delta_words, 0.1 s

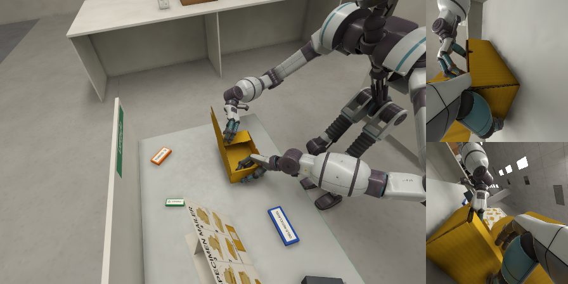R 2 821 836, -41 71 -57, 19 -55 -82, 65, tips 20 16 153, 30 101 154, 6 101 154. L 65 878 631, -73 62 -28, 33 -4 -94, 6, tips 21 -44 152, 29 -70 154, 6 -72 154. Base. Camera 904, -6 71 70, 100 8 0

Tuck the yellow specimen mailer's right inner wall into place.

R down 10 near 4 tipaway 8 cw 2 tipleft 5 close 18t502505500i500498500m500497500 L left 1 down 6 tipleft 1 close 6t503492498i500502499m500501499 B500500500
